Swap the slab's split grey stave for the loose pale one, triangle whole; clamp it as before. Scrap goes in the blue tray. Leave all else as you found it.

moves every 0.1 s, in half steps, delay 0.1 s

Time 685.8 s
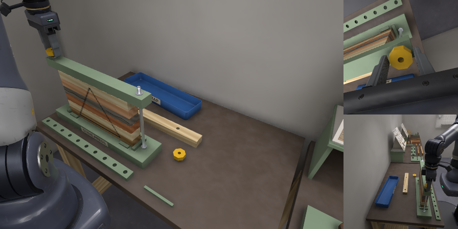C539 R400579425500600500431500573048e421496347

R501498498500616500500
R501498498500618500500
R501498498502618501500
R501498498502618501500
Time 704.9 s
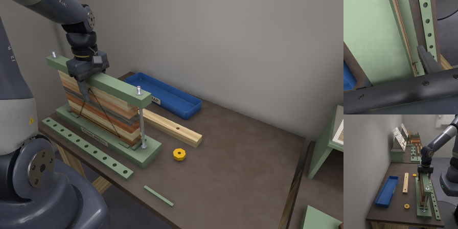C539 R439601398500600500443500418052e432491332

R500500500500500500460
R500500500500500500460
hold
hold
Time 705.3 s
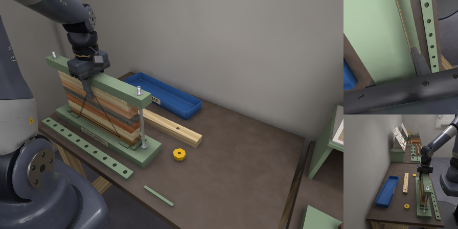C539 R439601398500600500443500418040e432491332

hold
R500488500
R500476500
R501466498
R501462498
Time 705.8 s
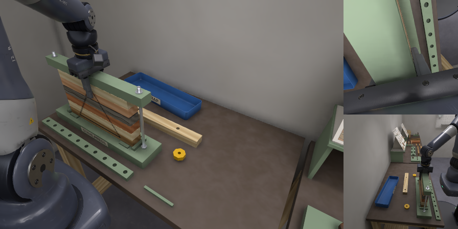C539 R439599398500600500443500418040e432490331

R501452498
R501448498
R501452498
R501458498
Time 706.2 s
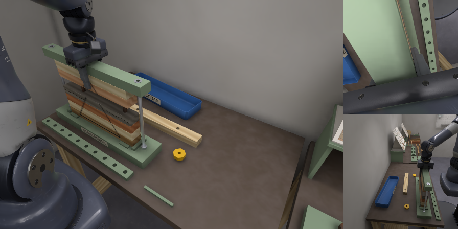C539 R439591398500600500443500418040e432489326

R501472498
hold
hold
hold
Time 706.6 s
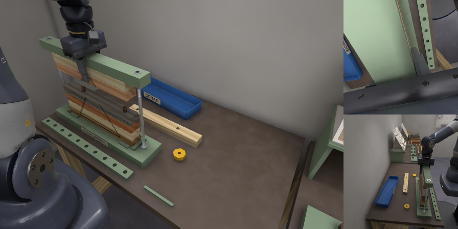C539 R439586398500600500443500418040e431489323

hold
hold
R500496500
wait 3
R506478505500496500500
R514468515500492500500
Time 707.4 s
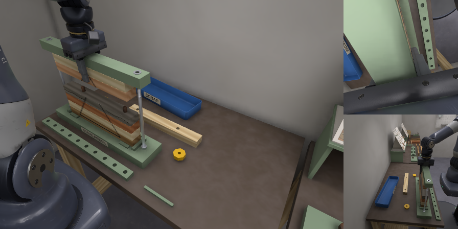C539 R439586399500600500443500418040e431489324

R529482534500492500500
R546506549500490500500
R565522546500488500500
R581526526501488498500
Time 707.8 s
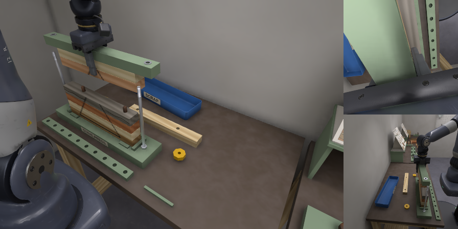C539 R445584406500600500449500414040e433490330

R595526496501486498500
R609528474501486498500
R614528465500486500500
R615530464500486500500
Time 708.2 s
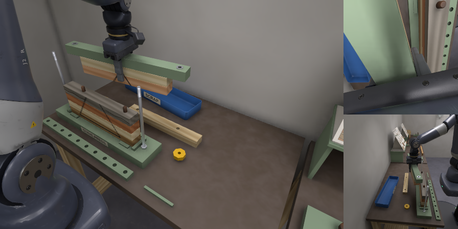C539 R468592406499600500460500408040e442493338

R616530465500486497500
R618530463500486497500
R614528465500486497500
R614528465500486497500
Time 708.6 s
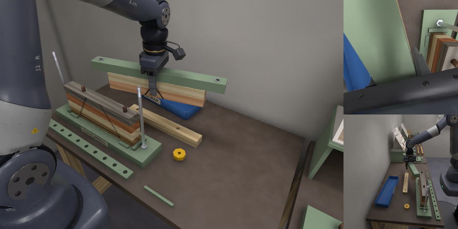C539 R493600399499600500471500404040e454497341

R614530465500484497500
R615530464500484500500
R612528464500486500500
R614528465500486497500
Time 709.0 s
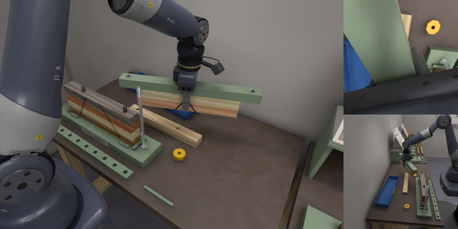C539 R518608392499600500483500401040e469504344

R615530464500486497500
R607530460500486497500
R586532452500484497500
R560532440501484498500
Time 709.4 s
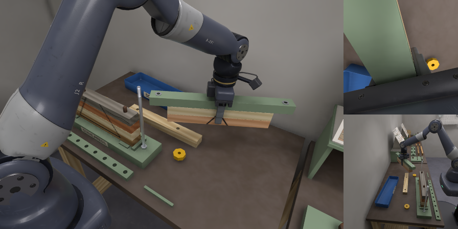C539 R539615386499600500493500400040e480511345

R519532424501484498500
R483530412500484500500
R456528409498484499500
R445526414500486500500
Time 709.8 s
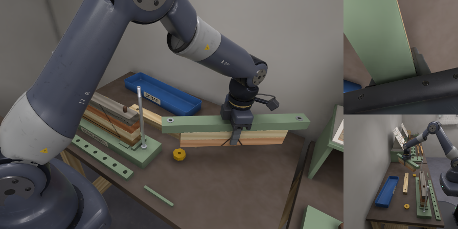C539 R545623370500600501507501400040e486513339

R450526430499490502500
R463528450499492502500
R479534474499494502500
R492538491499496502500
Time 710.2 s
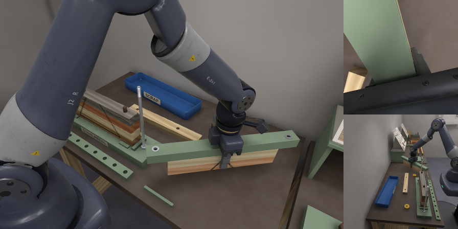C539 R536631355501600501516500401040e484509333

R498522499
hold
R498492499
hold
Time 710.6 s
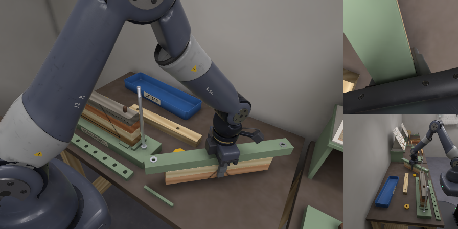C539 R535637354500600500518500402040e487512334

hold
hold
R497492500
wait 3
R498496499
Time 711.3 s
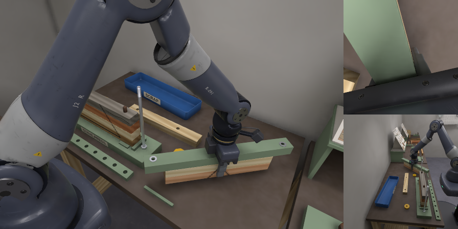C539 R534636354500600500518500402040e486511334

R498500499
R498504499
R498504499
R498504499
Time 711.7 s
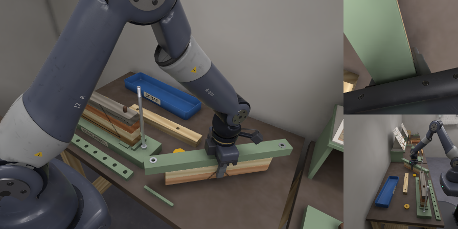C539 R534638354500600500518500402040e487512334

R498504499
R498504499
R498504499
R498494499
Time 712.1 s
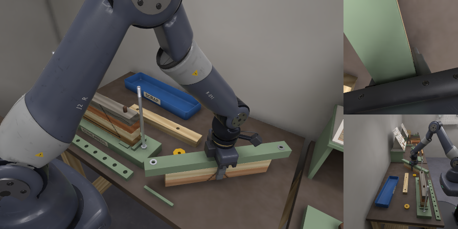C539 R534640354499600500518500402040e488513335

hold
hold
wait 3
R498494499500500500518
R498498499501500498500
